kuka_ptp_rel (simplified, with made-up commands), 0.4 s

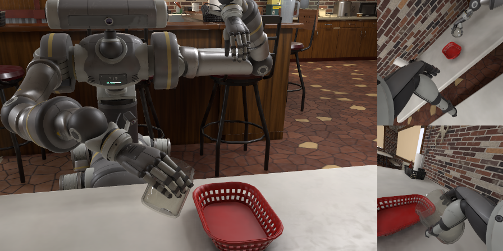R joints 124 10 -64 59 82 -38 9, 913 119 858, 5 57 -82, 79 48 38, 72, tips 12 -4 105, 17 85 105, 3 76 106, -11 78 103, -24 75 92. L joints 25 82 88 135 106 -111 40, 480 356 1036, 0 0 -100, -100 0 0, 81, tips 13 10 103, 18 -89 104, 3 -89 105, -11 -90 102, -24 -88 86. Torso joints 30. Camera 1521 45 1191, -93 16 -33, 17 99 0

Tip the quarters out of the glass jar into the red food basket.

R: PTP_REL {A1 3.26, A2 -9.09, A3 -4.47, A4 -8.35, A5 -7.67, A6 3.34, A7 -7.05}
R: GRIP(56.3)
